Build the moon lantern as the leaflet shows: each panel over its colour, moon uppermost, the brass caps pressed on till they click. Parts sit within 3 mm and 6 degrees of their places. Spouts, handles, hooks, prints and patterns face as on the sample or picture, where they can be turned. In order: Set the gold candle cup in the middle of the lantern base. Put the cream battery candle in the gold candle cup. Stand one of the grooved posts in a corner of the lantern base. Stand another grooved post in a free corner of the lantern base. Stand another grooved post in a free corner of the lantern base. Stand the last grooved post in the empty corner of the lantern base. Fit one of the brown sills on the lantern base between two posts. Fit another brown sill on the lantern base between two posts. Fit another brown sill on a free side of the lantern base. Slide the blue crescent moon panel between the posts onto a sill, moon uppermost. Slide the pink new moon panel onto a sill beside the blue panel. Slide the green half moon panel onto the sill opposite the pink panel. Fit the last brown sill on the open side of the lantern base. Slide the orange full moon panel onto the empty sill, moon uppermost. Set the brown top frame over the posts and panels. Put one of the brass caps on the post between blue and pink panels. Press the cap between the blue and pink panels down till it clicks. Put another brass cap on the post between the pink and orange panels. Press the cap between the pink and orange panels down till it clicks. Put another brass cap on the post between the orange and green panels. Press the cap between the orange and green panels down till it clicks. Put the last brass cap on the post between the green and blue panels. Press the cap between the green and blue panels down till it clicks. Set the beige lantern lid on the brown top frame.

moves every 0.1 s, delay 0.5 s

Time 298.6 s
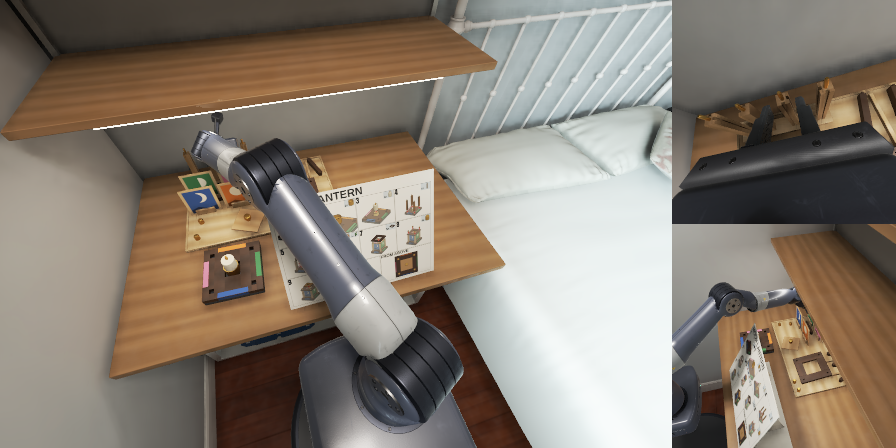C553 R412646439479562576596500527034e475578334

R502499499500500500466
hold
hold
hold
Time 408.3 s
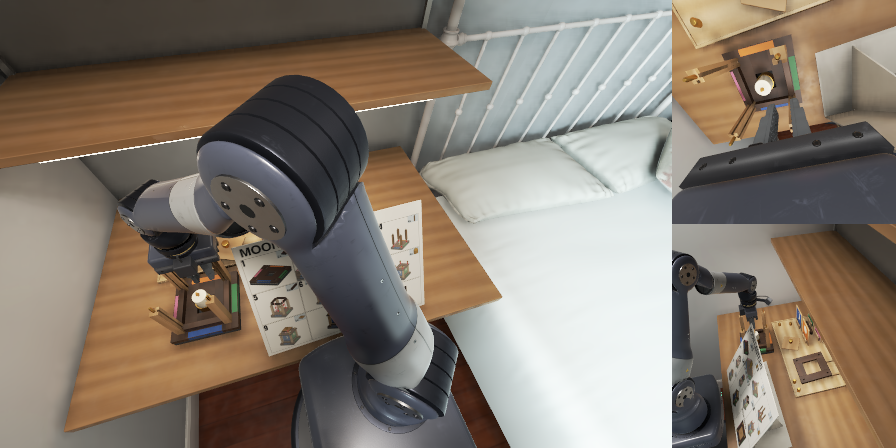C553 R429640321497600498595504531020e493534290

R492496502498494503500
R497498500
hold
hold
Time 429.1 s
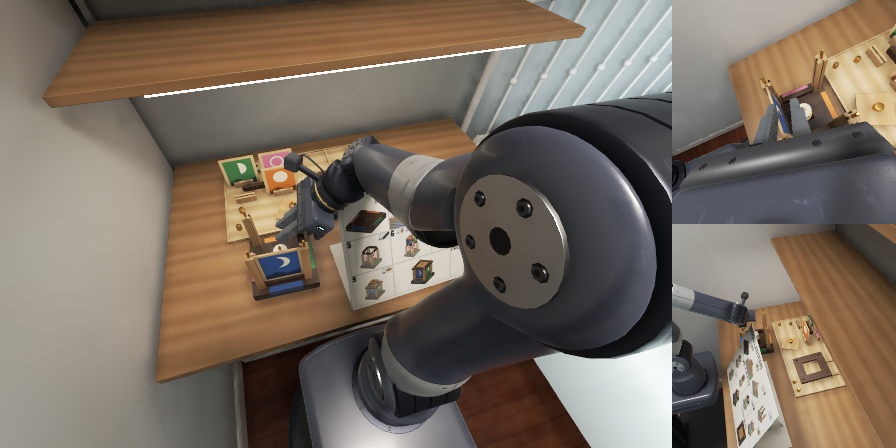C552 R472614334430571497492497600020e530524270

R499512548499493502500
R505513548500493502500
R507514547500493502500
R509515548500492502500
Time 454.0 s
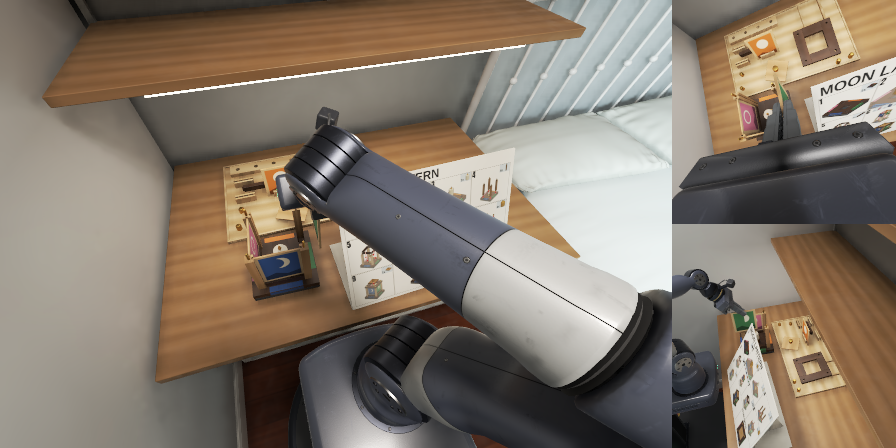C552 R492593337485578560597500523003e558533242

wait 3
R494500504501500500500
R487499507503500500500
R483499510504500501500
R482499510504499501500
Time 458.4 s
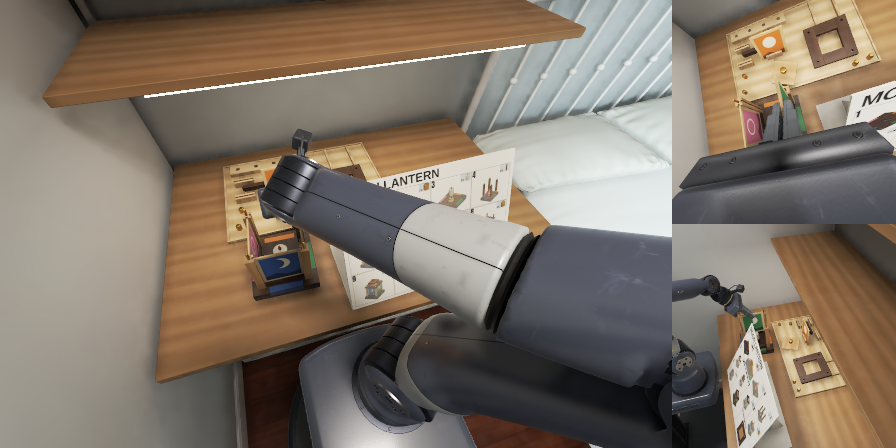C553 R482605344485577562597499524003e548527255

R500533501500501500500
R500531501
R500525501
R500519501
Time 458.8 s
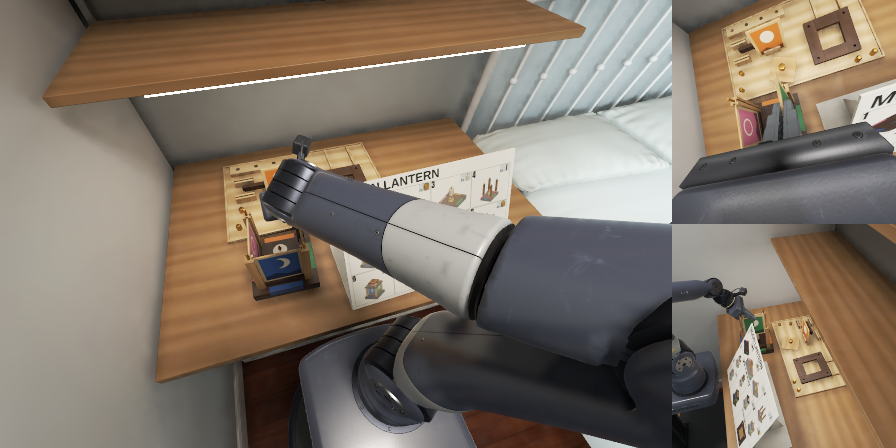C553 R482609345486578560597499524003e545526257

R500513500
R501507500500501500500
hold
hold
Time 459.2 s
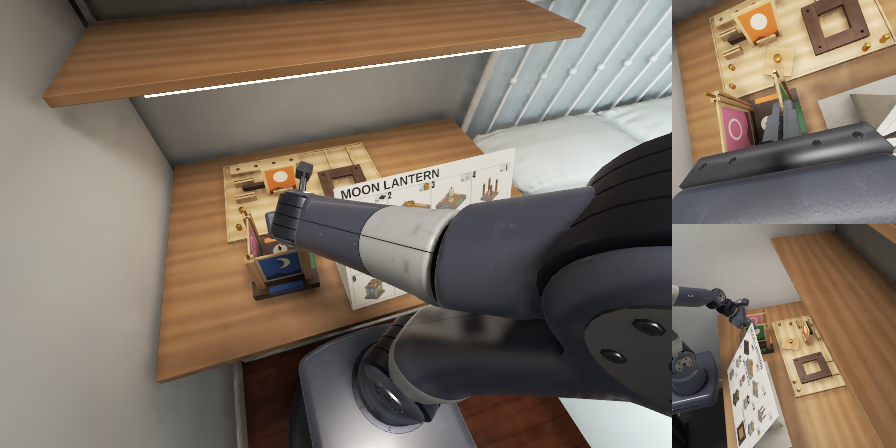C553 R482623345487578561597499523003e538525264

R501502501499500500513
hold
hold
hold
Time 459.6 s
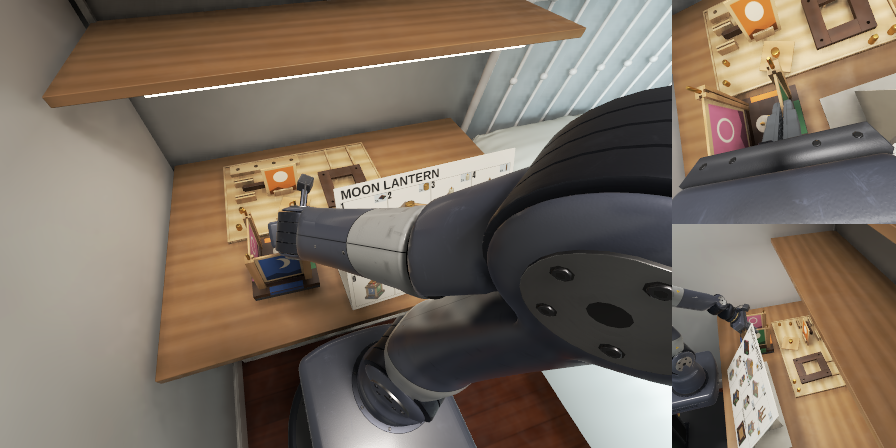C552 R481628345487578561597499522003e533524268

R500499500
hold
hold
hold
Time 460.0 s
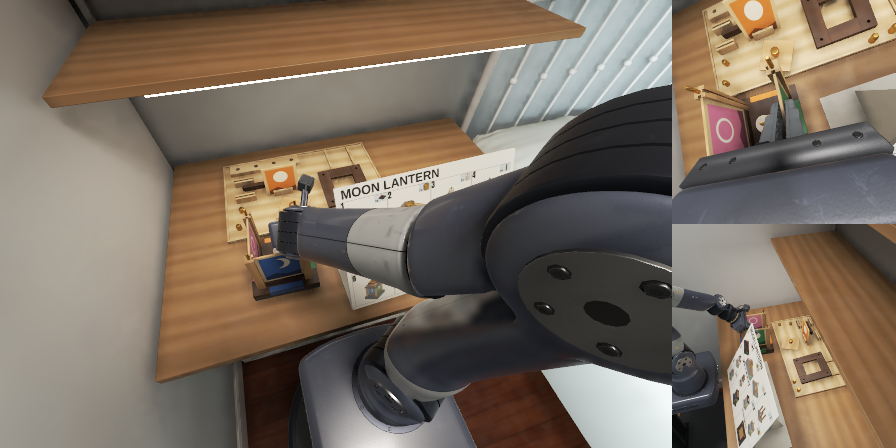C553 R482629345487578561597499522013e533524268

hold
R502492495
R503483491
R503477488500502500500
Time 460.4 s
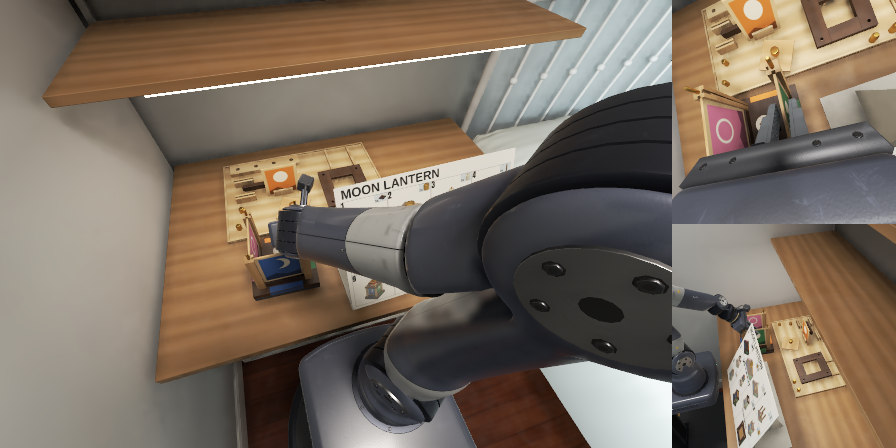C553 R482629345487578561597499522016e533524268

R502476489499504500514
R497478495498508501500
R490483504497512502500
R481491514496515502500
R475499523496517502500
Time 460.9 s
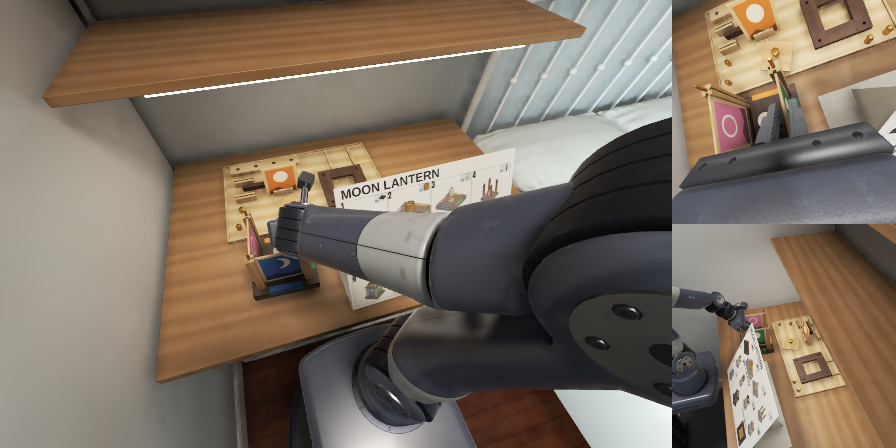C553 R482624343487578561598499522016e537525265

R472509530495517502500
R471515534494517502500
R473519535494518502500
R477519533494518502500
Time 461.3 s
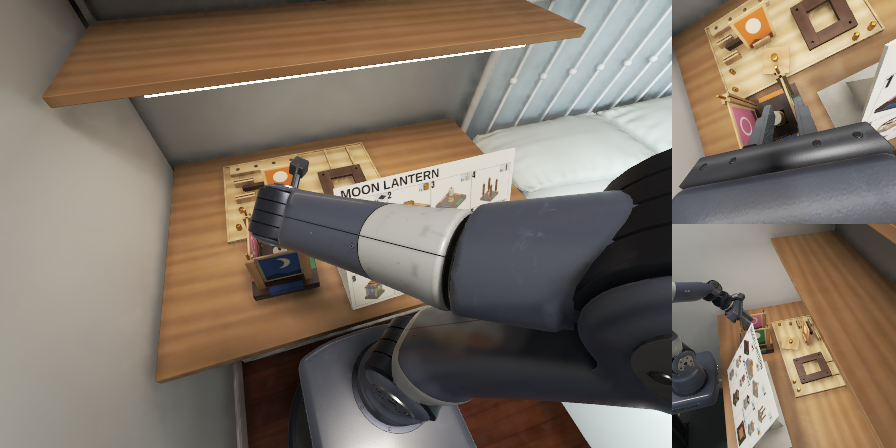C552 R479615342494580559600502507030e541525263

R479518531493517502500
R482517529493517503500
R484516526494517504500
R485515525494517504500
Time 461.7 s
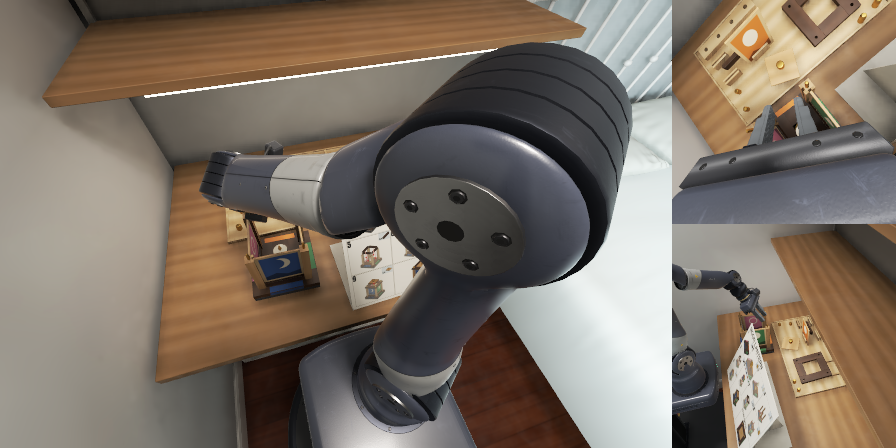C553 R467619355507585552598504481030e521525278

R485514525494517504500
R484515526494518504500
R484514525495517505500
R485514526495517505500
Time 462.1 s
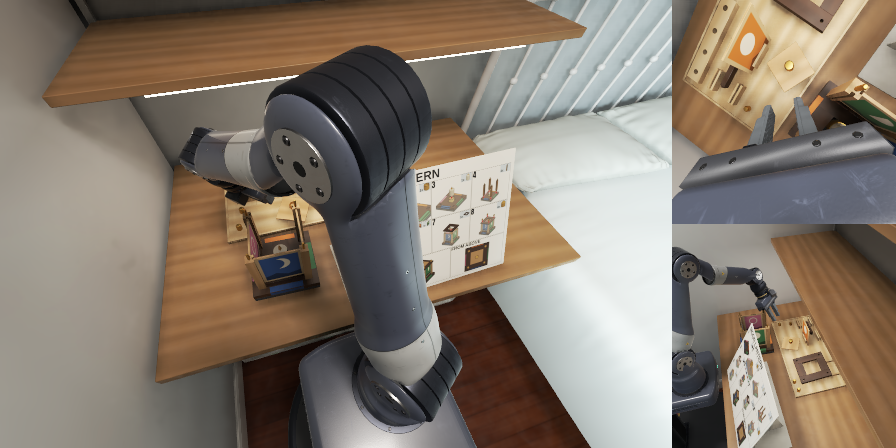C553 R458628369516590540589504455030e504531295

R486515528495517505500
R486516531495518505500
R487515532495518506500
R489514533496517506500
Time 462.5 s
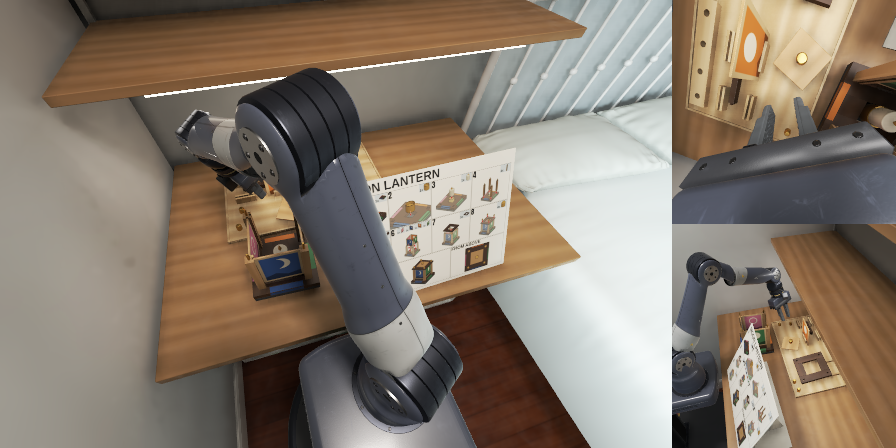C553 R451634380520595526573503432030e493541308

R492512532496515505500
R494510530496513504500
R497506523498510503500
R499503515499507503500
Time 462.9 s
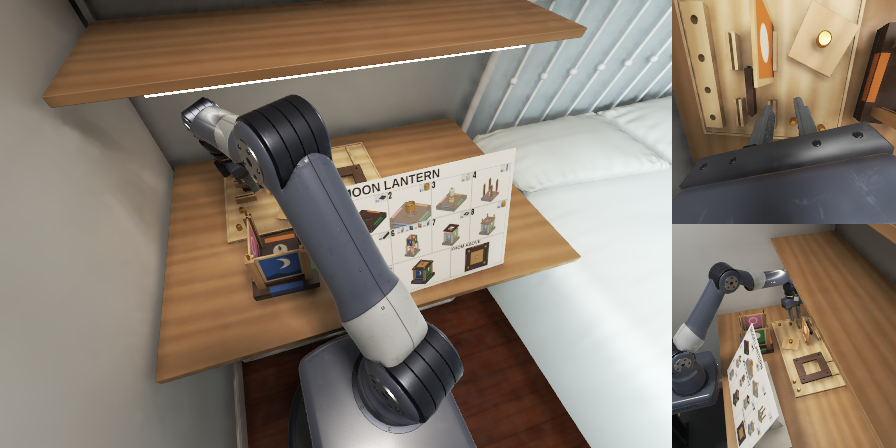C553 R444641393518597513552502415030e485554322

R501500507
R501500502500501500500
hold
R501499499
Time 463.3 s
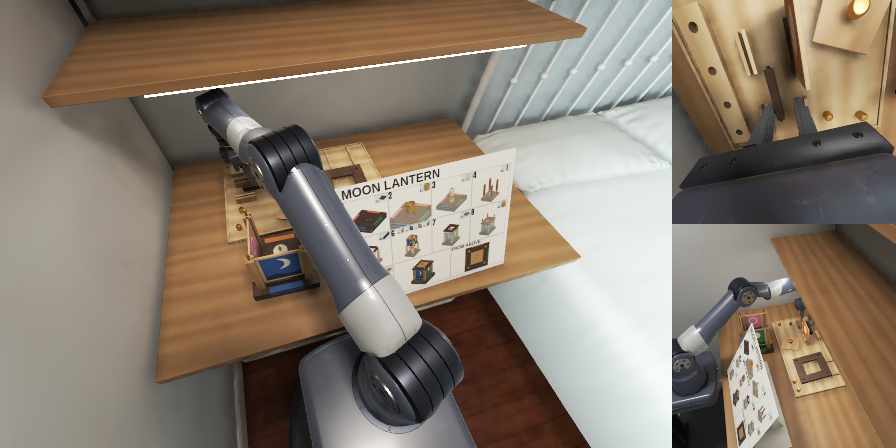C553 R441647407513599503532499405030e482573336

hold
hold
hold
hold
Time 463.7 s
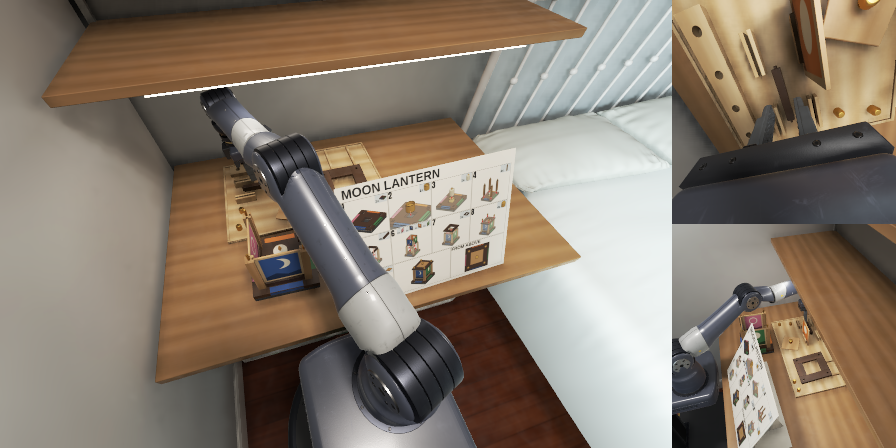C553 R441647410512599502527498404030e481579339

hold
R501498499
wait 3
R503506500501500501500
R504513500
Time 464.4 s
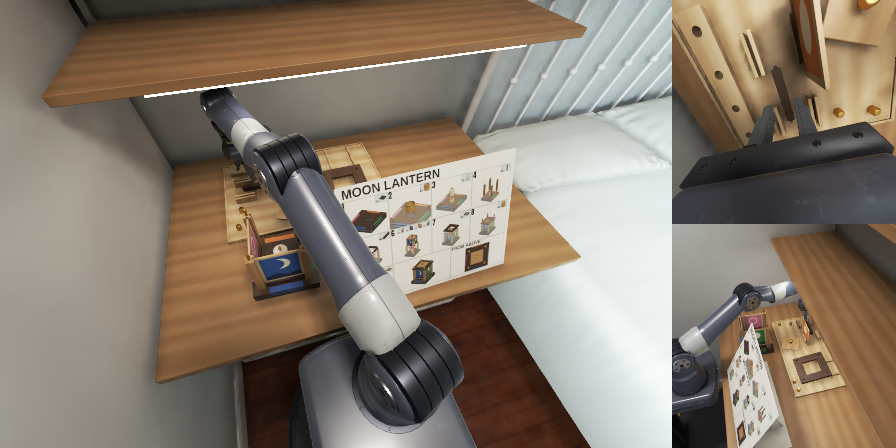C553 R441647409512599502528498404030e481579339

R505519500
R504522500
R504519500
R503514500
R502506500
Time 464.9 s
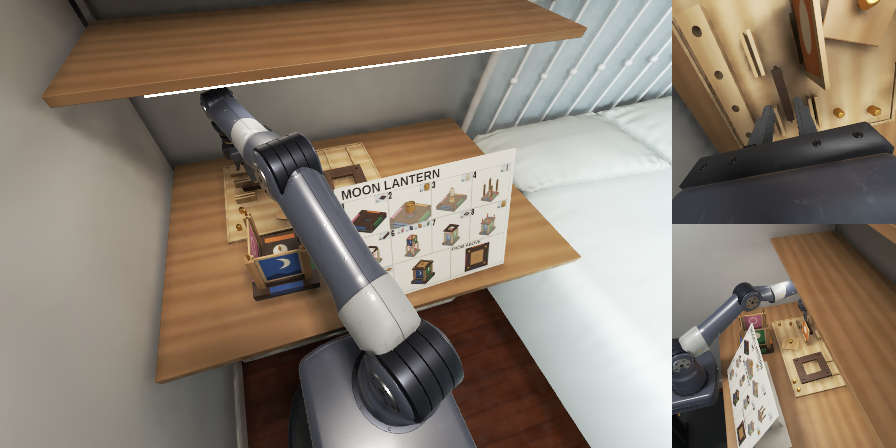C553 R441648409512599502528499404030e482578339

R501502500
hold
R501499499500500501470
hold
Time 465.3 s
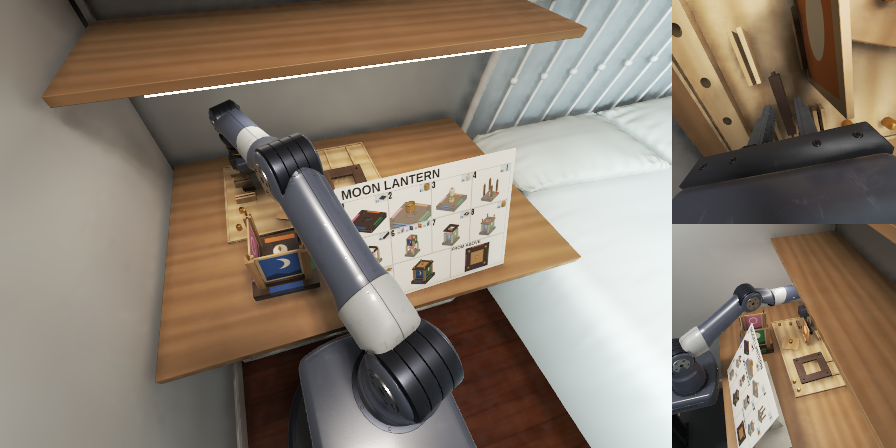C553 R442657410511599502528499404030e482580340

hold
hold
hold
hold
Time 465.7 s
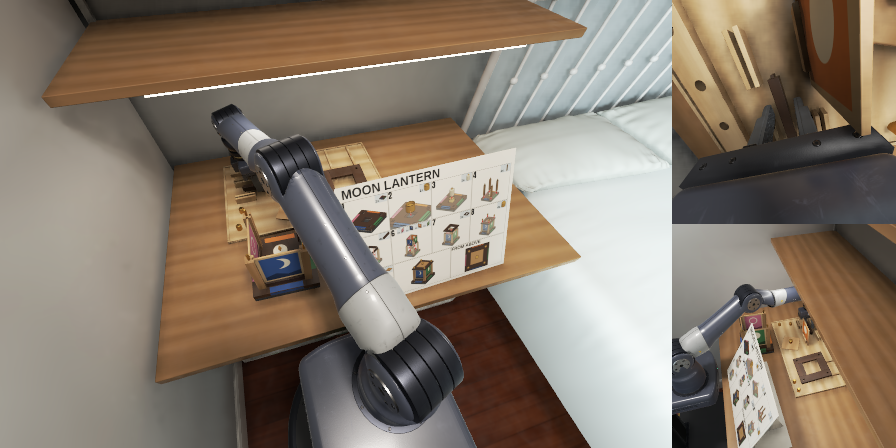C553 R443659410511599503528499404030e482580340

hold
hold
R501490500
R501481500
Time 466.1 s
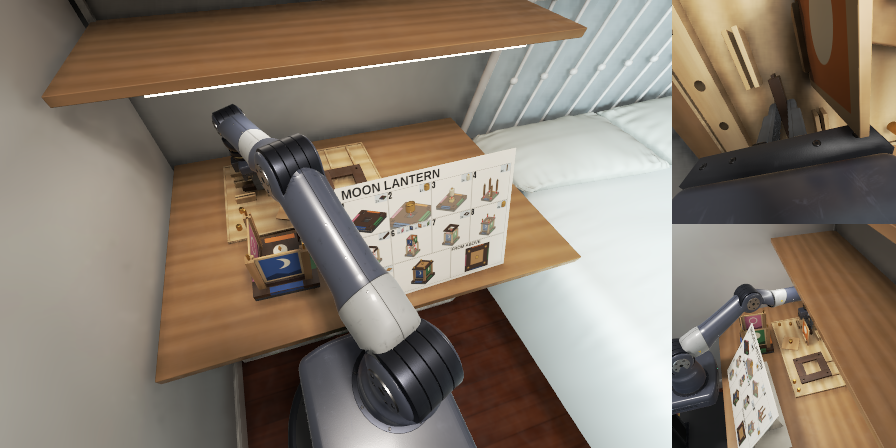C553 R443659410511599503528500404013e482580340

R499475497502499501500
R495473493503497502500
R489475483503496503500
R485482474503497504500
R488486467503498504500
R496488463502499503500
R508487460501501502500
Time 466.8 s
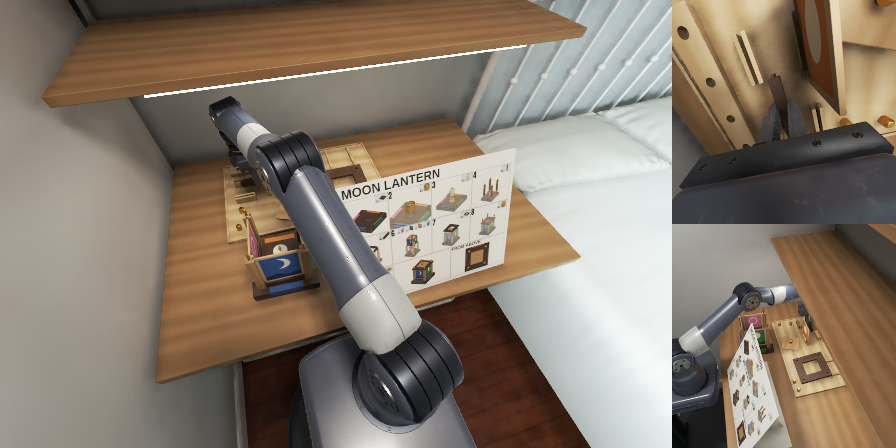C553 R442653409510599504528501404013e483576339

R517484459500502501500
R523481459500503501500
R525479459500503501500
R526476462499503500500
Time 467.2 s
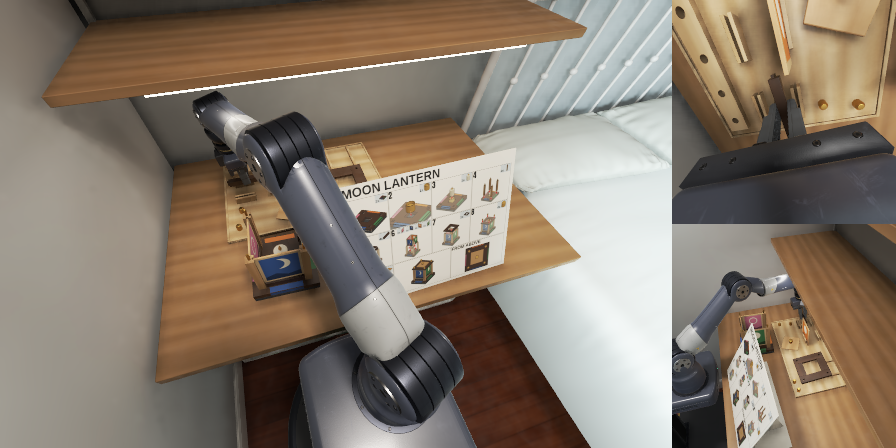C553 R437644399505599509532507406013e484563330

R527471464498503498500
R526467467497503497500
R524464470496504497500
R524465470496503496500
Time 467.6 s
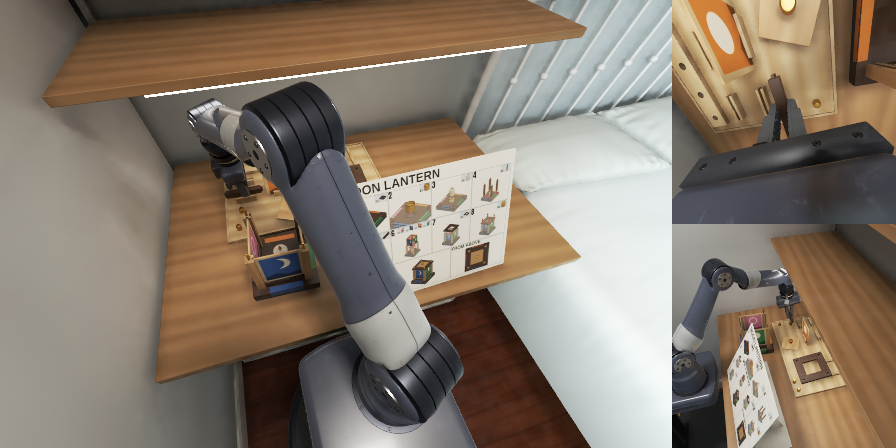C553 R442638382503599511530509405013e491546316

R524470470496502496500
R523482471497502497500
R521493473498501497500
R517501478
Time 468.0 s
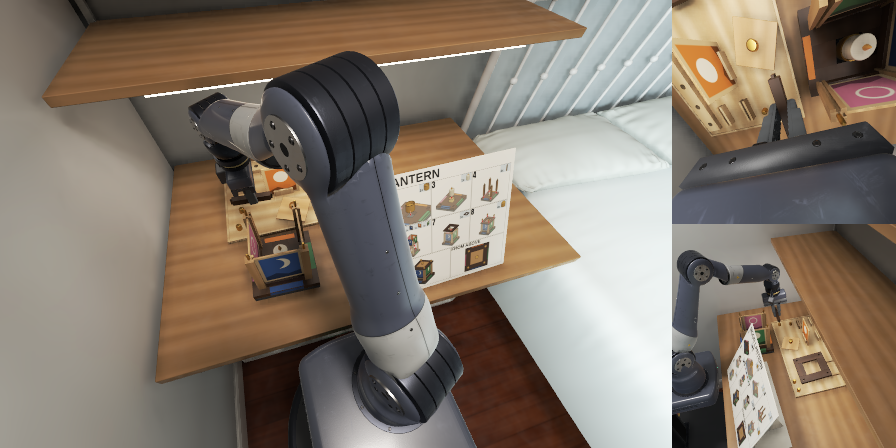C553 R452628368504599509526508404013e502534303

R512504485499499499500
R507503493
hold
R501500500
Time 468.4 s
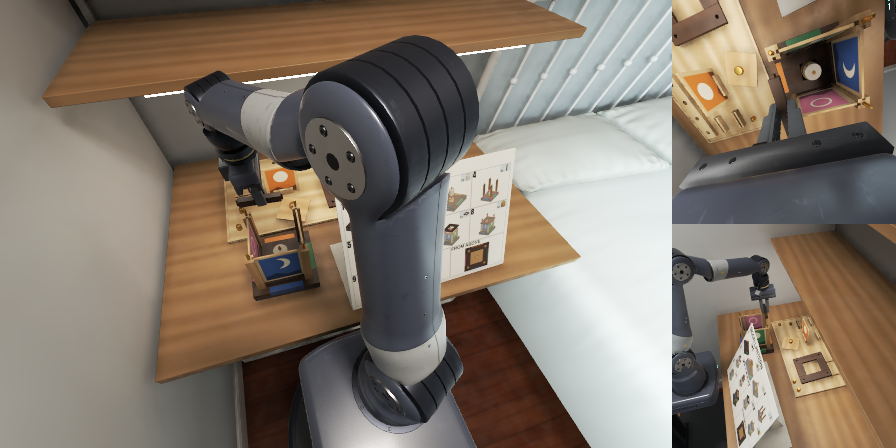C553 R463614353509600504522502402013e511528292

hold
hold
hold
R499499506500500499500
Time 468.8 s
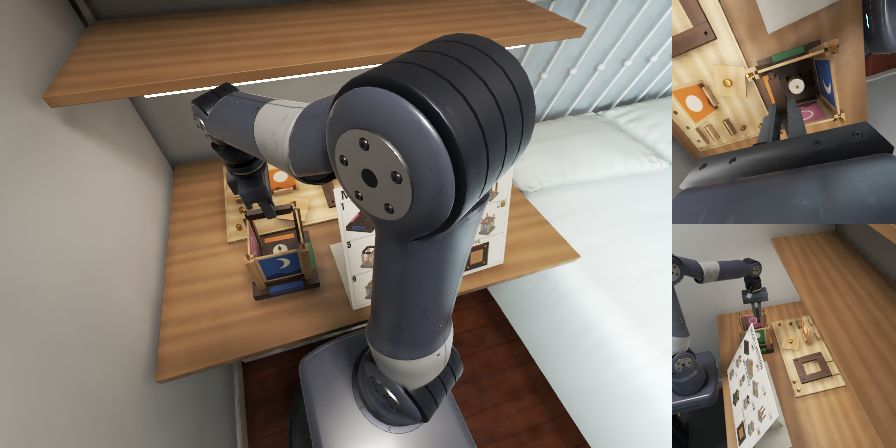C553 R468616346511599503523500403013e515527287

R497498513501499497500
R497498516501499496500
R497498515501499497500
R498499512501499497500
R499501508
R500505504
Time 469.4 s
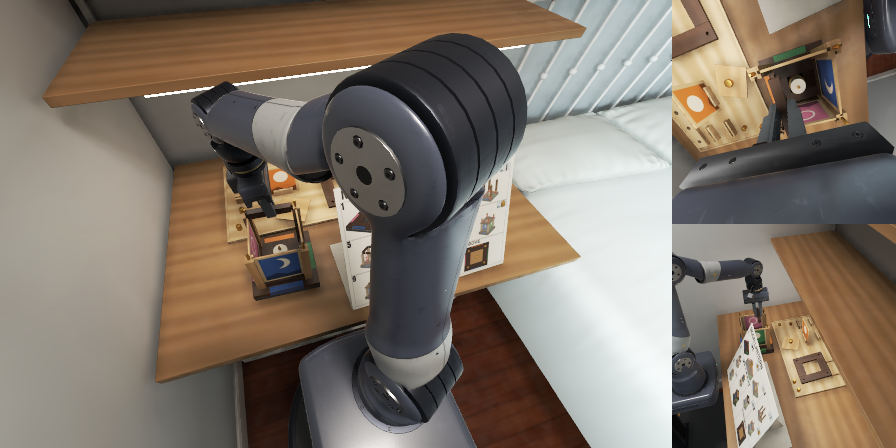C553 R468615348512599503523500403013e514527288

R501508502
R501511500
R501512499
R501507499
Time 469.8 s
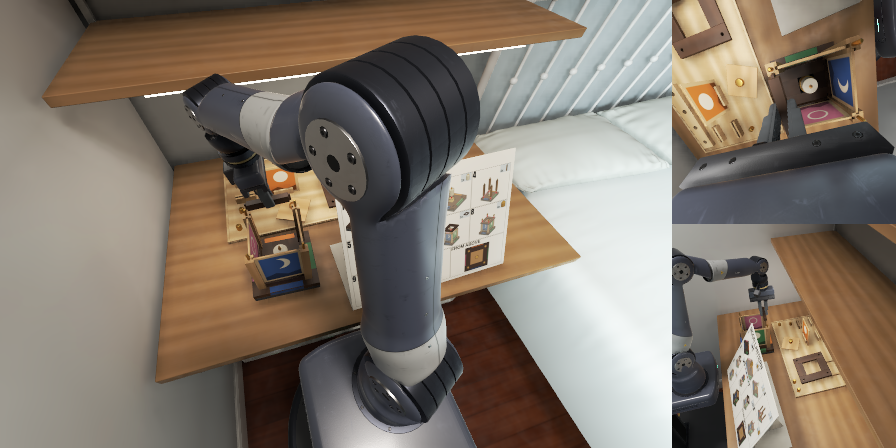C553 R466615354518598504524500403013e510529293

hold
hold
R501502500
R502505500
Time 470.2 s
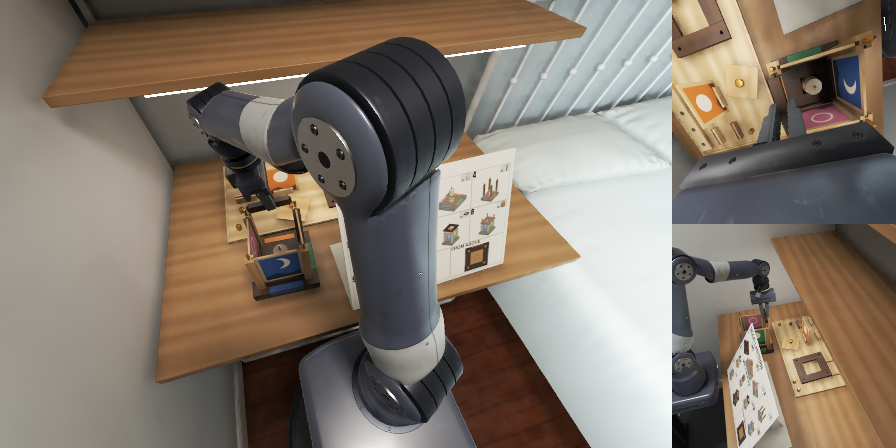C553 R466619354518598504524500403013e509530294

R502504500
R501501500
hold
hold
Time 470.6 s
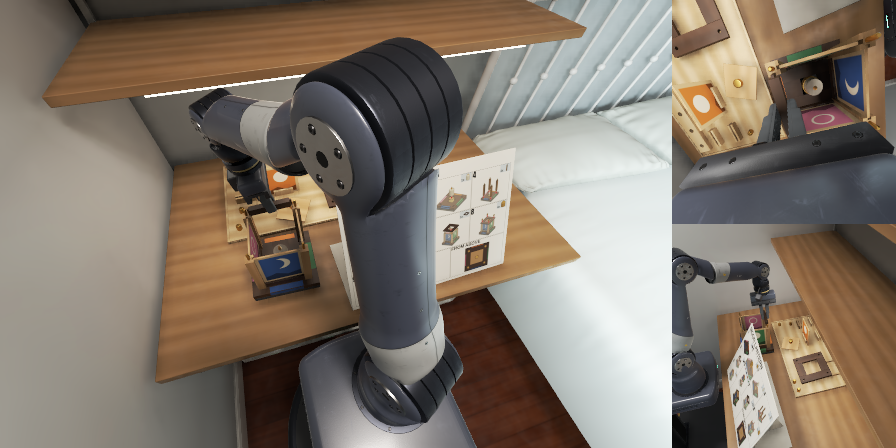C553 R466621354517598504524500403013e508530295

R499499500
R498499500
hold
hold
R501500499
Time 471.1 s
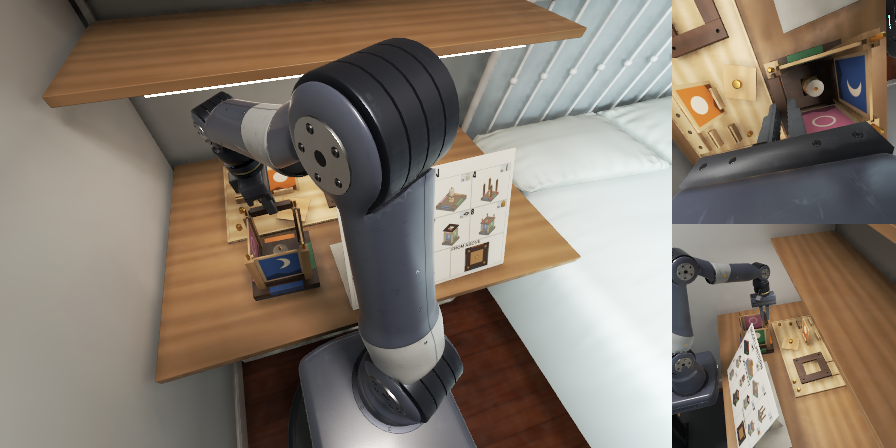C553 R467622354518598504524500403013e508530295

hold
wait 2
R501503500
R501505500
R501504500
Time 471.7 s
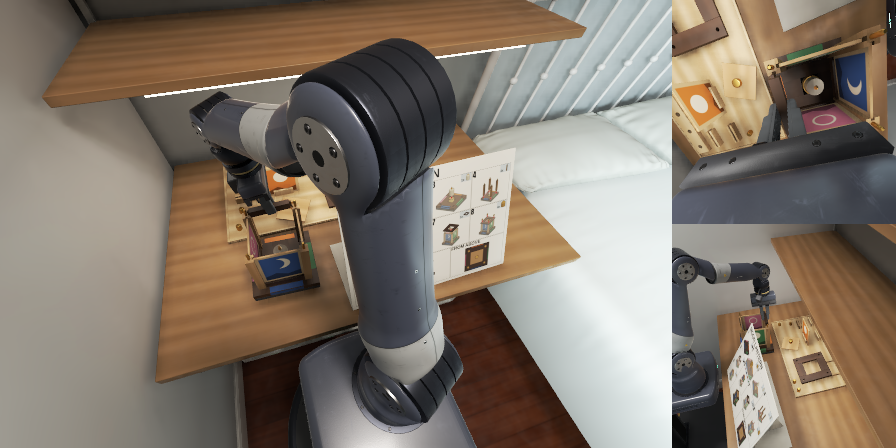C553 R466622354518598504524500403013e507530295

hold
hold
hold
R501503500500500502500
R501508500499500504500
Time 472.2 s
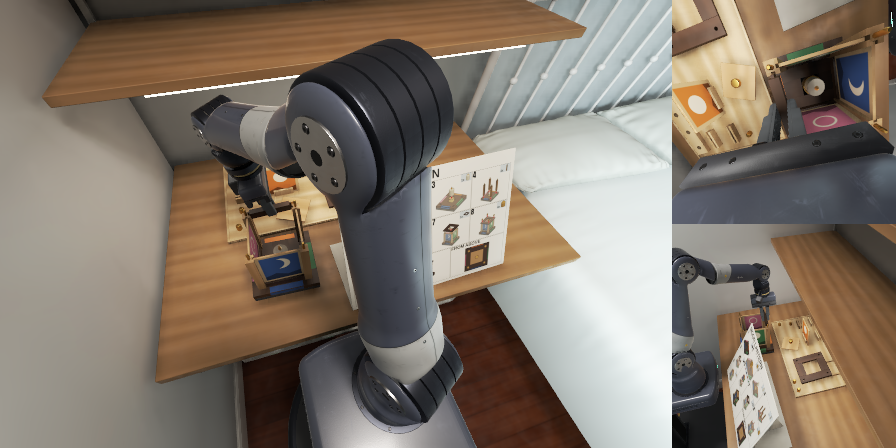C553 R466624354518598504524500403013e507530296

R501509499499500505500
R502508499499500504500
R502508499
R501511498
R501513497500501500500
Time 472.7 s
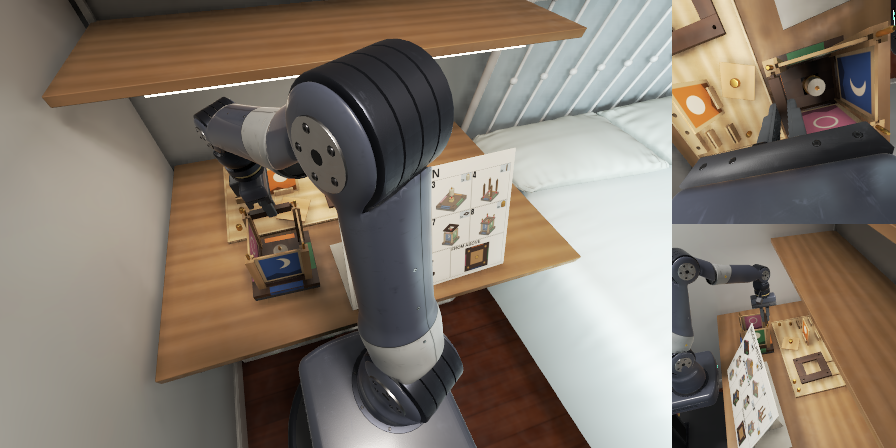C553 R466625354516599504524500403013e507530296

R501515498
R501518498
R501521499
R501527500
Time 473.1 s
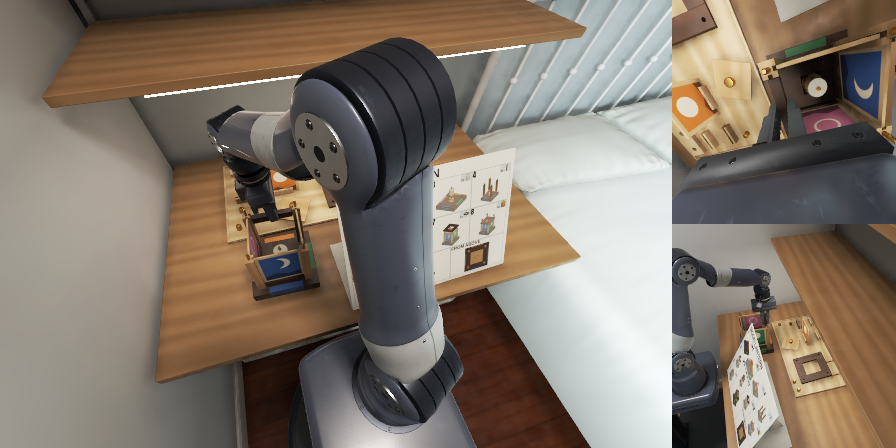C553 R466629354511599503524500403013e508530296

R501532500
R501531499
R501527499
R501519500
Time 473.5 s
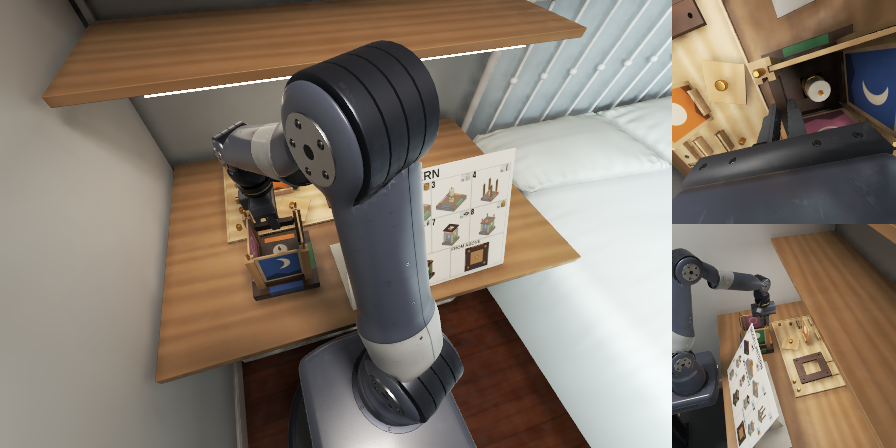C553 R466637353511599503523500403013e506532299

R501513500
R501506499
R501502499
hold
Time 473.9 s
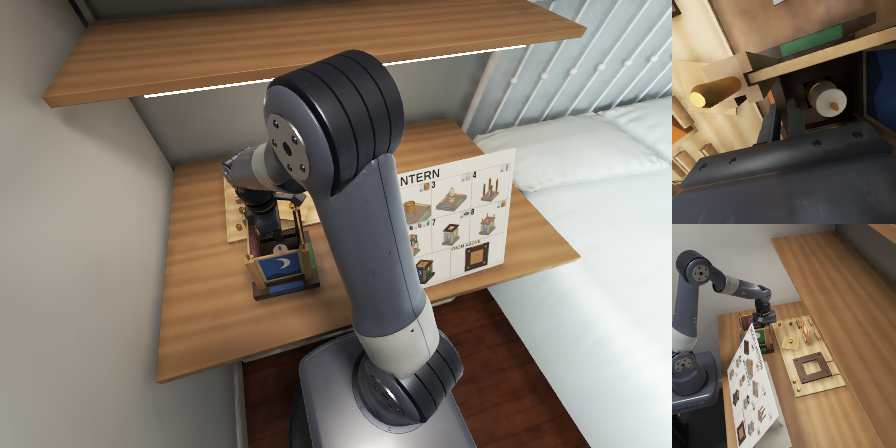C553 R466650353511599503523500403013e501535304

hold
R501501499500500500511
hold
hold
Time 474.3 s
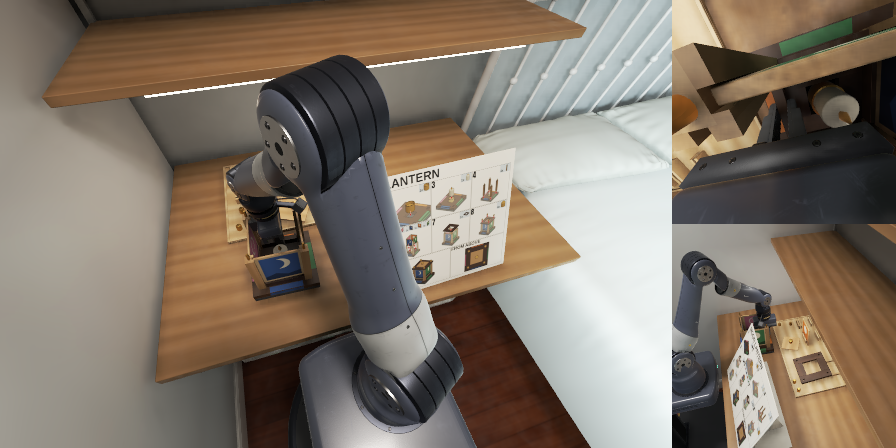C553 R466655353511599503524500403013e499537307

hold
hold
hold
R500490500
R500480500
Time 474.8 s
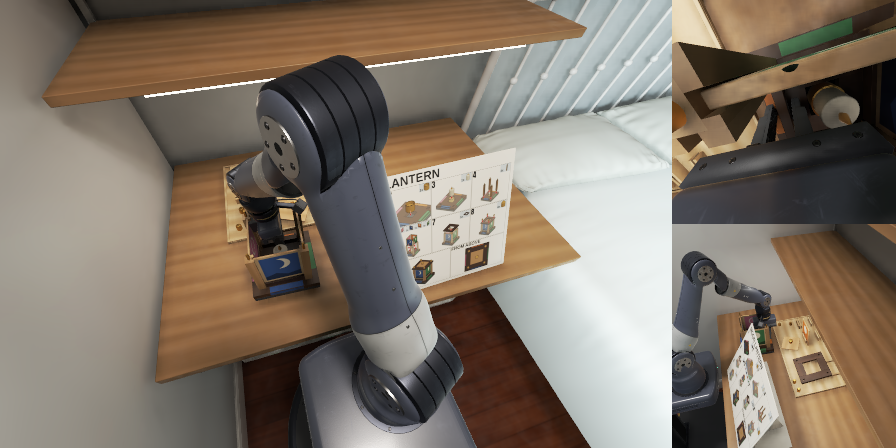C553 R466655353511599503524500403024e499537307

R501469500
R501460500
R501454500
R501453500
R501456500
R501464500499500500496
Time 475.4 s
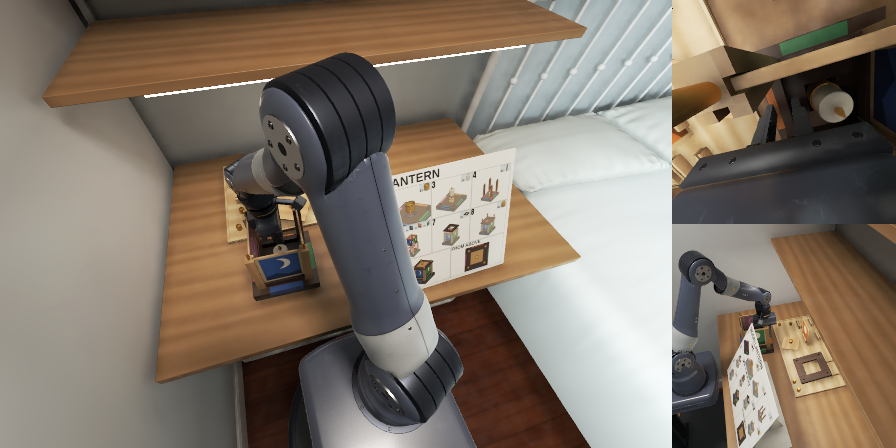C553 R466651353511599503524500403024e500536305

R501475501500499497500
R501485504501497494500
R499497512501495491500
R496505521501494488500
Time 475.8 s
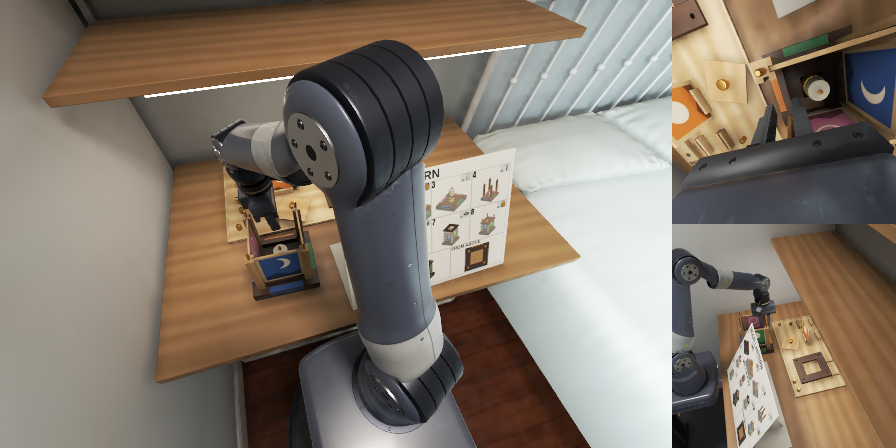C553 R466632353511599503524500403024e507531297

R493515530502493485500
R491520539503493483500
R490517543504494483500
R489510545505496483500
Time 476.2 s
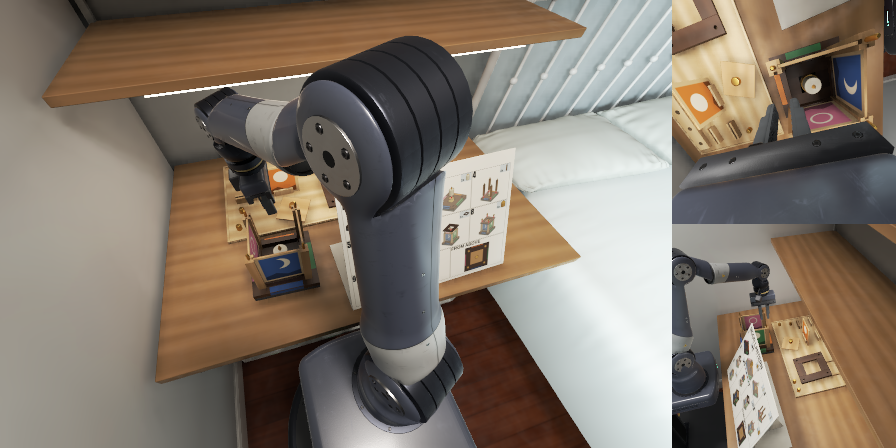C553 R466620354515599503525499403020e509529294

R488504547506499484500
R487501551508502486500
R489499547509504488500
R491499540508505490500
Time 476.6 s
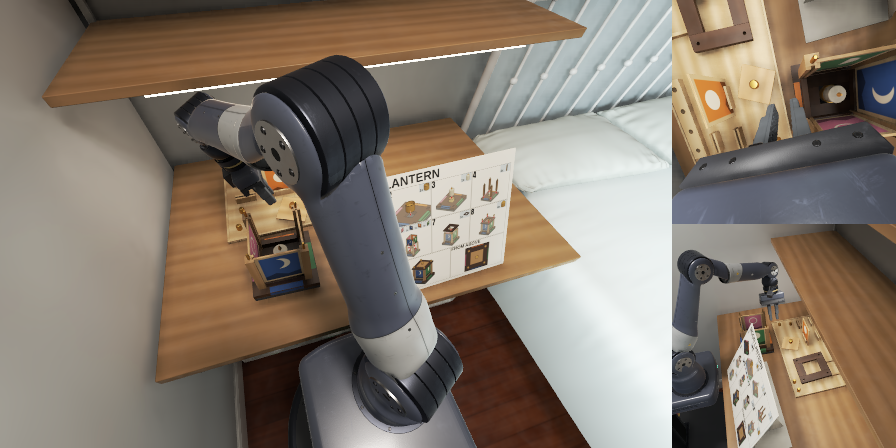C553 R464625367536593508534495406020e496538306

R495499528507505492500
R499500516505503495500
R500499507503501498500
R501499502
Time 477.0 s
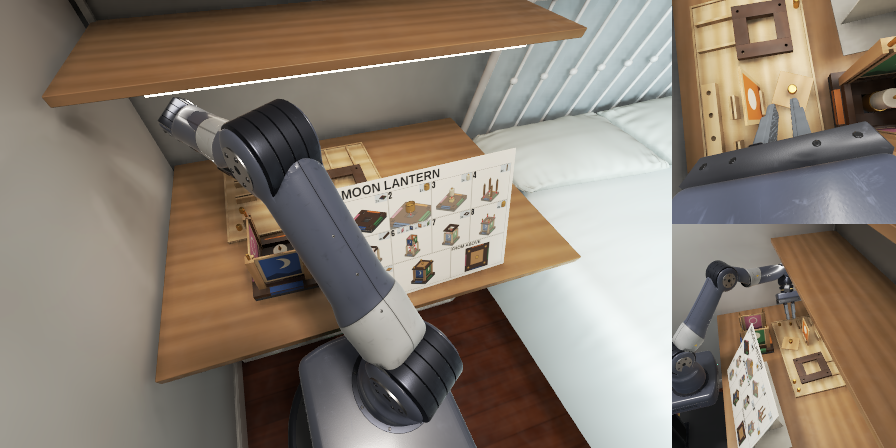C553 R458628388557581516534494406020e481557321

hold
hold
R506504501500501500500
R511509502
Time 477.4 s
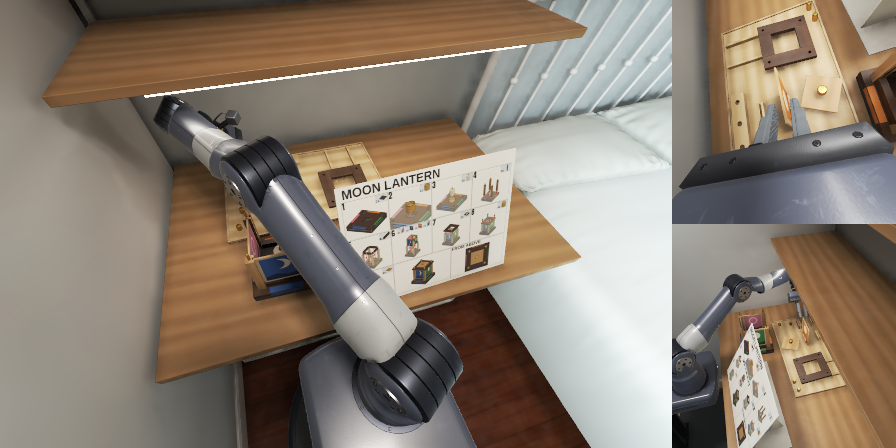C553 R455628401568571518527499404020e473574329

R516514503
R518515503
R516514503
R511510502
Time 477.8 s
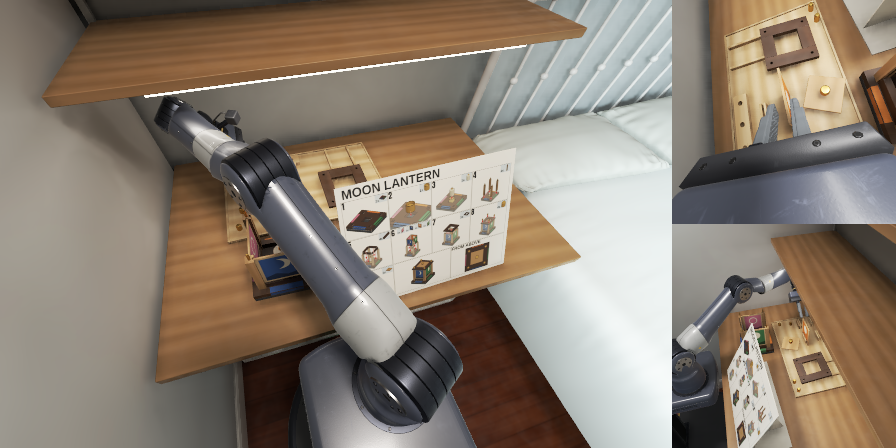C553 R455628402568571519527500404020e473575330

R506505501
hold
hold
R501499500500500501480
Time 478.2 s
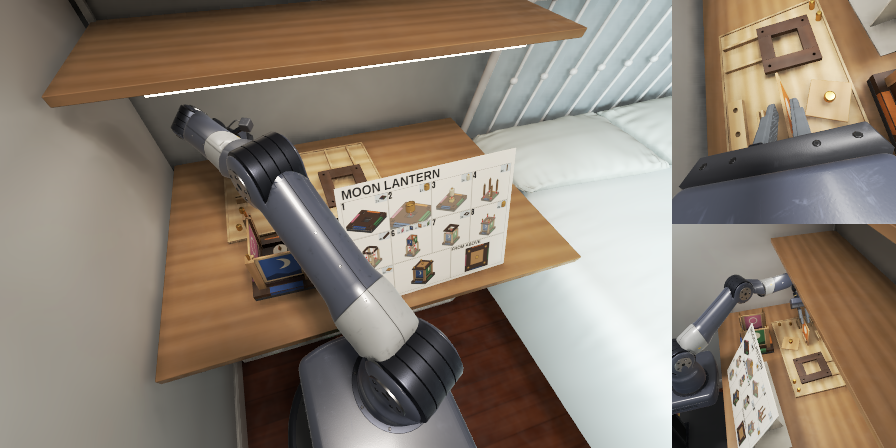C553 R461634403568571518526500404020e475573331

hold
hold
R501499499
hold
